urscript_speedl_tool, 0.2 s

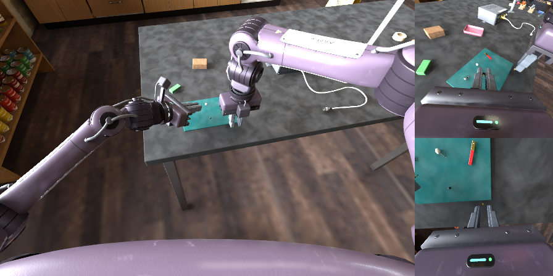R 93 532 409, 0 100 0, 97 0 23, 16. L -36 509 455, 67 47 57, 68 -8 -73, 6. Camera 562, 0 84 55, 100 0 0

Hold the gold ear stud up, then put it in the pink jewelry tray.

speedl(in_tool([0.000, 0.000, 0.000, 0.00, 0.00, 0.00]), a=5) # right
rq_move(218) # right
speedl(in_tool([0.024, 0.003, -0.045, -0.20, -0.21, -0.60]), a=5) # left
rq_move(245) # left
